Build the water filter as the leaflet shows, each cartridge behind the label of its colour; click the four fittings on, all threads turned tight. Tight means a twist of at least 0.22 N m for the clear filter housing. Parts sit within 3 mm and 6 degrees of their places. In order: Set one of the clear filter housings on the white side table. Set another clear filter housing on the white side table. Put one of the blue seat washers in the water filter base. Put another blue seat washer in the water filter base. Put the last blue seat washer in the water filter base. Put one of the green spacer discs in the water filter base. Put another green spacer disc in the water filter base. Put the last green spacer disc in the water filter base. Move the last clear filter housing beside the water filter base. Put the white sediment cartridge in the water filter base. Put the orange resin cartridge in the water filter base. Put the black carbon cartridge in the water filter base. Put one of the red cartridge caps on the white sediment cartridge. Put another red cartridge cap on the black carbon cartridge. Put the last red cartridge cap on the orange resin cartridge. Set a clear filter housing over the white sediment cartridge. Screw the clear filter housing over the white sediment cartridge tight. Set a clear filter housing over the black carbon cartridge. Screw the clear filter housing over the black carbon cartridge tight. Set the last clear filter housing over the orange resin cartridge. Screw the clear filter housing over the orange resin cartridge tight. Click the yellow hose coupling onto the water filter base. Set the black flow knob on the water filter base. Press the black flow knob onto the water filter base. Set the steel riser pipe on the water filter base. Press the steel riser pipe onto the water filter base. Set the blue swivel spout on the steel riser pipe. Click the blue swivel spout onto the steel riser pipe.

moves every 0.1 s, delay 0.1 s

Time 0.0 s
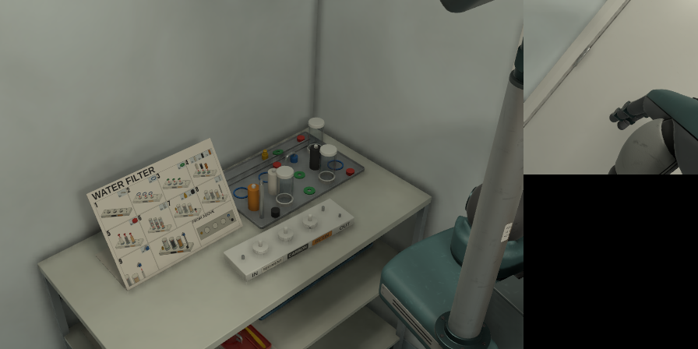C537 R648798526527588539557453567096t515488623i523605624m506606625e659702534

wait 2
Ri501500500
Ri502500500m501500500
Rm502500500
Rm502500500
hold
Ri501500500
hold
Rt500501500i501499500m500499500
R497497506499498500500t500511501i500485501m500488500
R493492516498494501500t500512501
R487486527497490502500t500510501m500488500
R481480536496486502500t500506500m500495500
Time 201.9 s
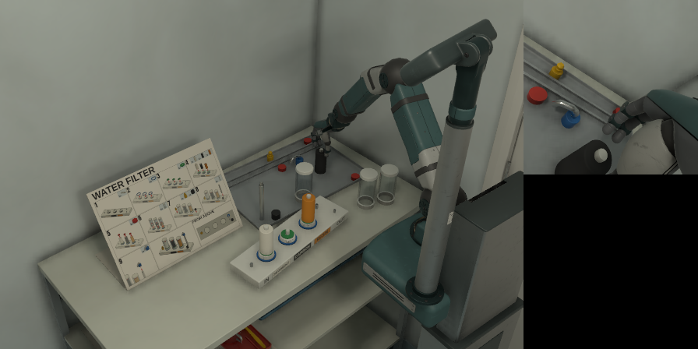C537 R547819702500600500460500592053t515512624i524581625m506581626e587704619

R500515500
R500509500
R500503500
hold
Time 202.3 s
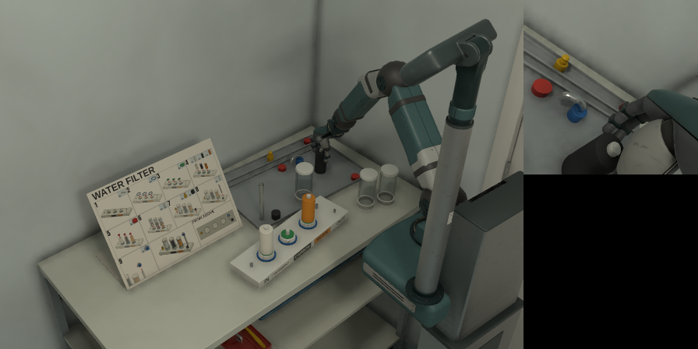C537 R547824702500600500460500592053t515512624i524581625m506581626e586707621

Rt500505500i500495500m500495500
hold
Rt500505500i500495500m500494500
Rt500504500i500495500m500494500
Rt500504500i500495500m500494500
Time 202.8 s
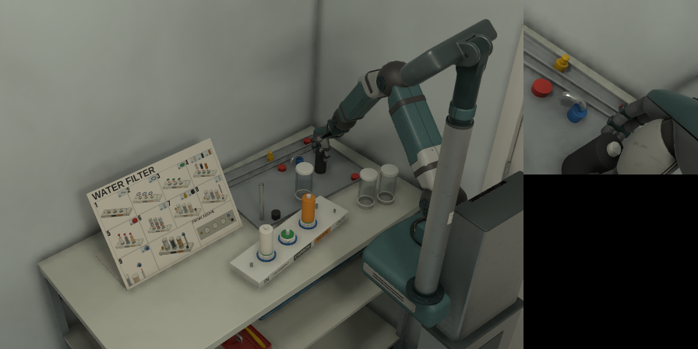C537 R547824702500600500460500592043t515517624i524576626m506576626e586707621

Rt500504500i500495500m500494500
Rt500504500i500495500m500494500
Rt500499500i500494500m501497500
Rt500505499i500498499m500497499
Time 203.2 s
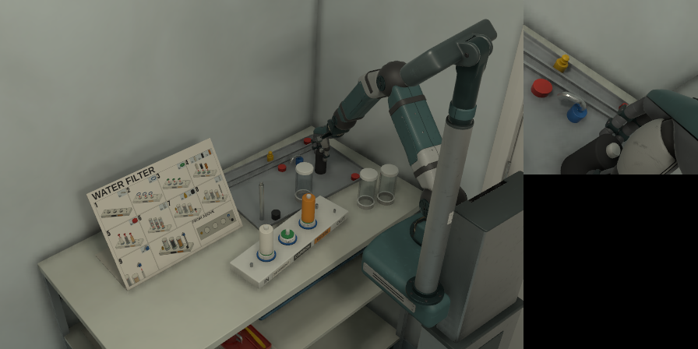C537 R547824702500600500460500592035t515520625i524570626m506570626e586707621

Rt501516497i499494498m500494497
Rt502527493i498491497m499490495
Rt503527492i498489497m500488495
Rt503527492i498487497m500487495
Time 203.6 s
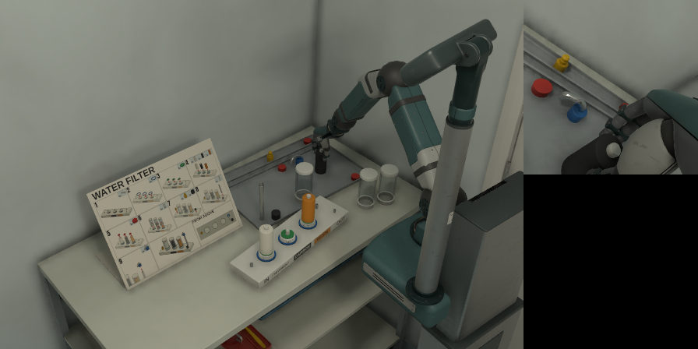C537 R547824702500600500460500592032t515522624i524570625m506569625e586707621

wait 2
Rt502526493
hold
R500498500
R500487500
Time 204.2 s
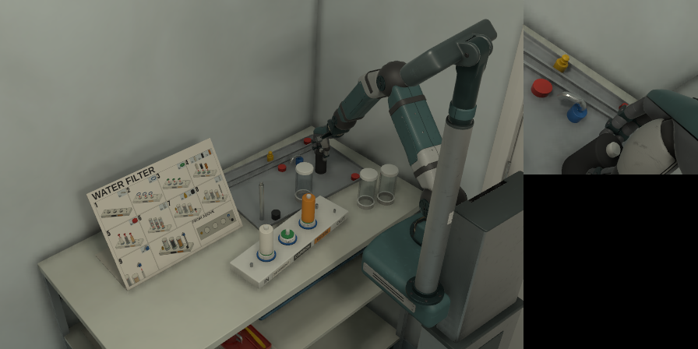C537 R547824702500600500460500592032t515522624i524570625m506569625e586707621

R500473500
R500459500
R500449499
R498445494
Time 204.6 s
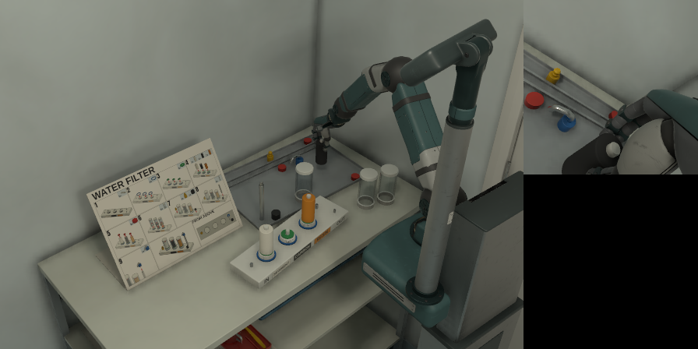C537 R547811702500600500460500592032t515522624i524570625m506569625e588702617

R496447486500498500500
R491457473500496500500
R487469461499495500500
R485481452499493500500
